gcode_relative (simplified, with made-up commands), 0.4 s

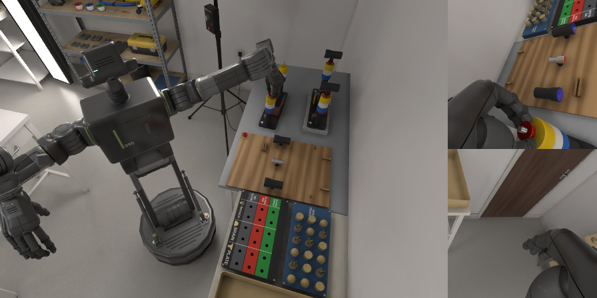R 381 -306 450, 0 0 -100, 100 0 0, 96, tips 15 -12 123, 21 106 124, 4 106 125, -13 107 122, -28 104 102. L 25 673 232, 2 2 -100, -100 1 -2, 17, tips 15 -29 124, 23 -60 125, 7 -61 125, -10 -43 55, -22 -42 51. Base. Camera 848 20 1126, -56 25 -79, 46 89 -5

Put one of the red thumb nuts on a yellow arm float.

T1 G91 G1 X0.0 Y-0.5 Z-0.1
T2 G91 G1 X-0.3 Y0.0 Z-1.1 A0.0 B0.3 C15.1 S3.8
T2 M100 (thumb) -0.9 27.4 10.1
T2 M100 (index) 2.3 -15.0 5.0
T2 M100 (middle) 1.8 -14.1 6.0
